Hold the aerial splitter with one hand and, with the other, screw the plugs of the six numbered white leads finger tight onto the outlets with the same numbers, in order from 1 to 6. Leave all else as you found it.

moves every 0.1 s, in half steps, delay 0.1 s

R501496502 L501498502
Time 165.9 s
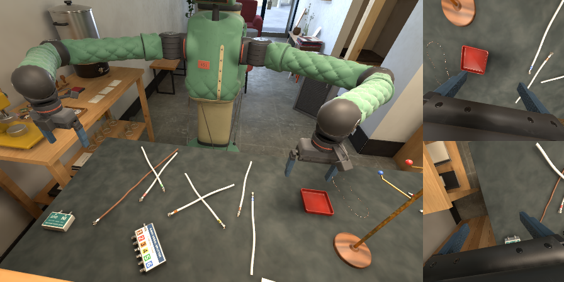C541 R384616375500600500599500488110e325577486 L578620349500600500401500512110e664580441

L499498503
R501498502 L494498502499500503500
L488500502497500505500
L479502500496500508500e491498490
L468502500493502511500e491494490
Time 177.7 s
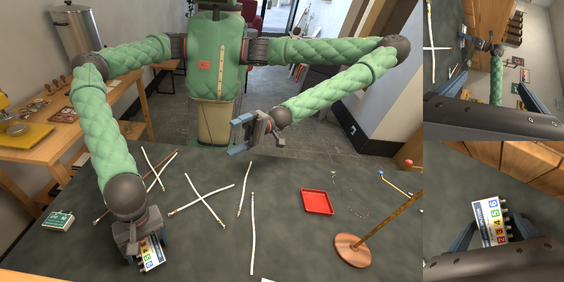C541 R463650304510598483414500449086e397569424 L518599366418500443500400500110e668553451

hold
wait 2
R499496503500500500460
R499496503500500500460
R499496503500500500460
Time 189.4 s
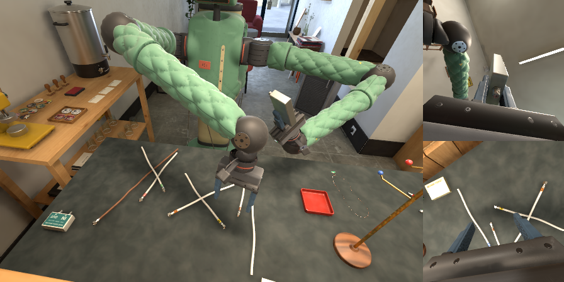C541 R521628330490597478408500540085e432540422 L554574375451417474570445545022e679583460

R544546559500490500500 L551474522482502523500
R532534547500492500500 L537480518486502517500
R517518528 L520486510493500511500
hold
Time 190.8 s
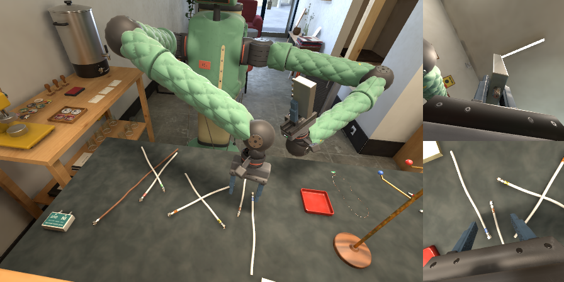C541 R531639343492597477405500532062e435542421 L565569379466407486579464549022e680585462

hold
hold
hold
R495504497
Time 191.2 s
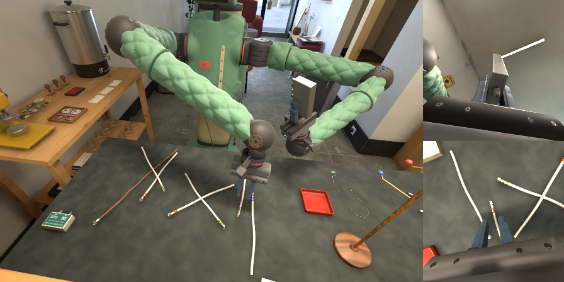C541 R531639343492597477405500532022e435542421 L565569379466407486579464549022e680585462

R493518490500498500500
R490532482
R490540476497496499500
R490540476
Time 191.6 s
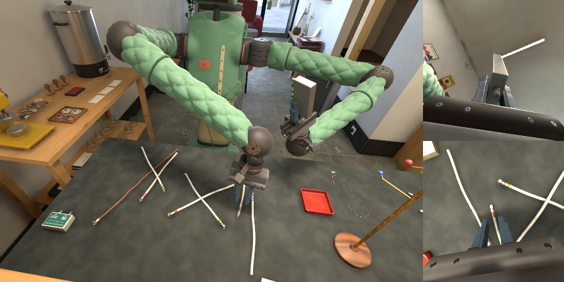C541 R530644340492597478405500531022e435545420 L565569379466407486579464549022e680585462

R493534485
R496522495500500500500
R497514499
R496508501
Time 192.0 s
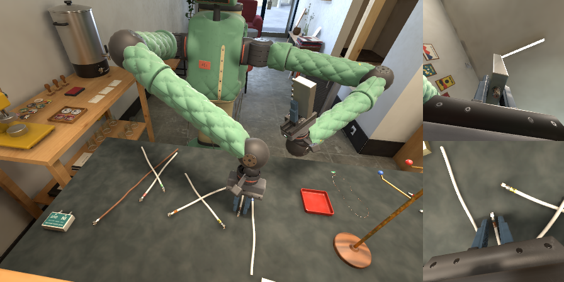C541 R529651337493597477405500530022e435550419 L565569379466407486579464549022e680585462

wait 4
R499500503
hold
hold
R499500503500500500478
hold
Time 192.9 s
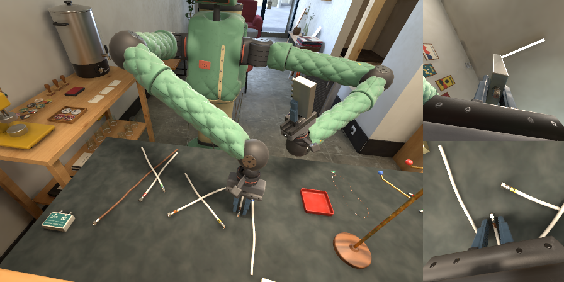C541 R529651337493597477405500530021e436551418 L565569380466407486579464549022e680585462

hold
hold
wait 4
R496482501
R496462501
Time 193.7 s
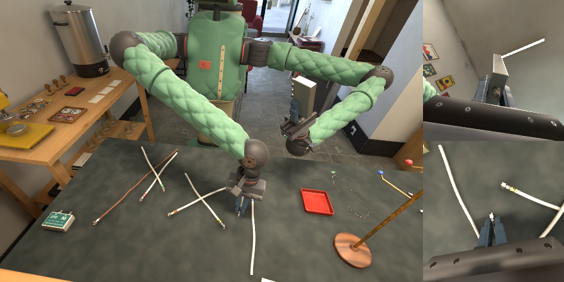C541 R529651337493597477405500530007e436551418 L565569380466407486579464549022e680585462

R499436503
R499424504e508476506
R500416506501498497500e502474508
R502422512502494493500
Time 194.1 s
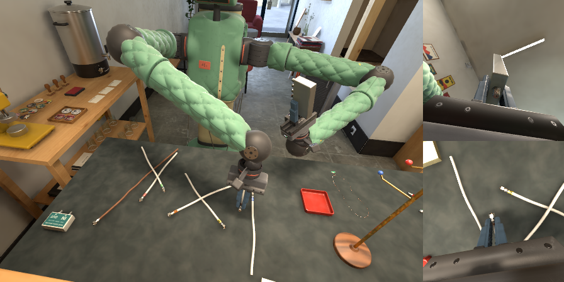C541 R529641337493597477405500530007e434545420 L565569379466407486579464549022e680585462

R507430523502490487500
R511436534503486478500
R514444544504482473500
R516444550505478469500
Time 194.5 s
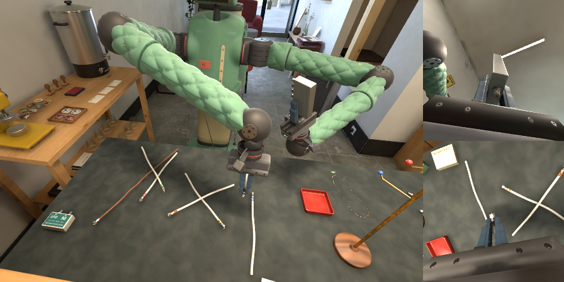C541 R530627341502598478403508524007e427539423 L565569379466407486579464549022e680585462

R519446553506476467500
R516446551506478467500
R517446553506478467500
R517444553507476468500
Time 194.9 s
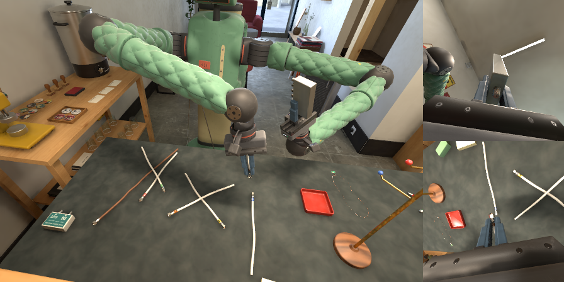C541 R534616351527595484405529510007e412542425 L565569380466407486579464549022e680585462

R517444553507476468500 L499496503
R516446551507478468500
R517444553506478467500
R517444553506478467500
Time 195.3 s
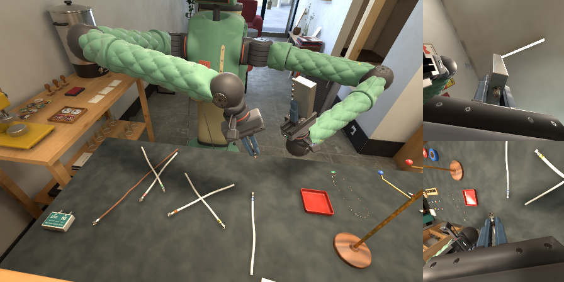C541 R538605361549587493413549496007e400549426 L565569379466407486579464549022e680585462

R513442555506478467500
R513442555506476467500
R513442555506476467500e484568495
R515442554507478468500
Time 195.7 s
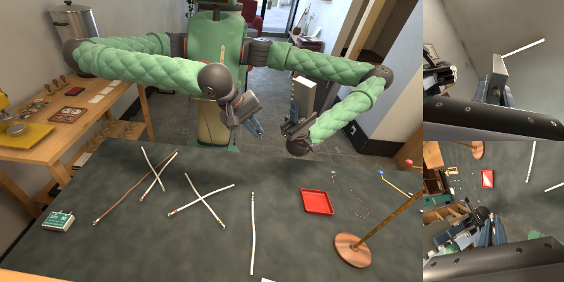C541 R541594372567574506428567486007e391561427 L565569379466407486579464549022e680585462

R513440555507478468500
R514442556507476468500
R516448551505478469500
R524454549504482473500
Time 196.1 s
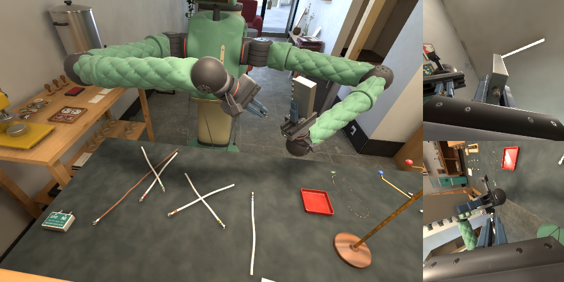C541 R544582382580557520447582479007e388572427 L565569380466407486579464549022e680585462

R541470542504486480500
R556484537503492489500
R568498529501496496500
R569504524
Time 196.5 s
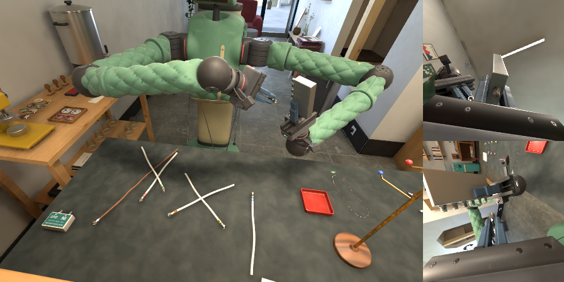C541 R552576390585544530461589476007e393580424 L565569379466407486579464549022e680585462

R561508521
R544504513
R524500509
hold
